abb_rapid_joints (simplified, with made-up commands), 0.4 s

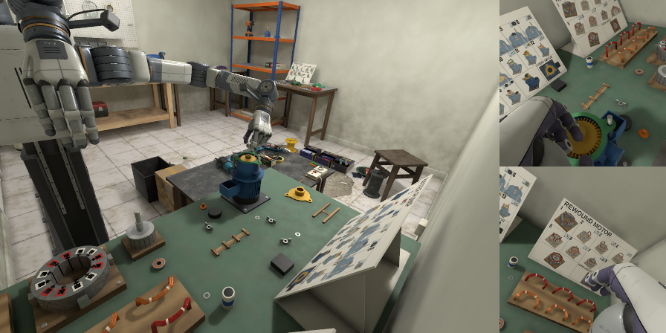R joints 141 -2 -111 104 -80 66 -79, 440 115 387, 0 0 -100, 100 0 0, 96, tips 15 -12 123, 21 106 124, 4 106 125, -13 107 122, -28 104 102. L joints 108 112 -111 86 126 -78 -43, 305 571 204, -19 -40 -90, -93 36 4, 8, tips 18 -30 107, 18 -64 108, 7 -43 74, -10 -40 65, -21 -39 58. Torso joints 705. Base. Camera 920 115 537, -69 54 -48, 59 81 6
T_ROB_R: MoveAbsJ [141.3,-2.3,-111.3,103.5,-80.5,65.7,-78.8], v10, fine, tool0;
T_ROB_R: g_MoveTo 96.0;
T_ROB_R: Set_thumb [15.0,-12.1,123.1];
T_ROB_R: Set_index [21.1,105.7,124.2];
T_ROB_R: Set_middle [4.0,106.3,125.3];
T_ROB_R: Set_ring [-12.5,106.7,121.6];
T_ROB_R: Set_little [-28.1,104.4,102.2];
T_ROB_L: MoveAbsJ [107.7,111.8,-110.9,85.7,125.9,-77.9,-42.6], v10, fine, tool0;
T_ROB_L: g_MoveTo 8.5;
T_ROB_L: Set_thumb [17.6,-30.0,106.9];
T_ROB_L: Set_index [17.6,-63.9,107.5];
T_ROB_L: Set_middle [6.6,-43.1,74.1];
T_ROB_L: Set_ring [-9.7,-40.0,65.4];
T_ROB_L: Set_little [-21.2,-38.9,57.6];
Set_torso [705.3];
Set_base [0.0,0.0,0.0];

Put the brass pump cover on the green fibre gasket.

T_ROB_R: Set_ring [-12.6,106.7,121.6];
T_ROB_L: MoveAbsJ [107.5,111.9,-109.1,86.0,125.6,-79.1,-41.5], v30, fine, tool0;
T_ROB_L: Set_thumb [17.6,-30.1,106.9];
T_ROB_L: Set_index [17.6,-64.3,109.0];
T_ROB_L: Set_middle [6.6,-43.2,74.3];
T_ROB_L: Set_ring [-9.7,-39.9,66.4];
T_ROB_L: Set_little [-21.2,-38.9,59.6];
Set_base [-0.1,0.0,0.0];
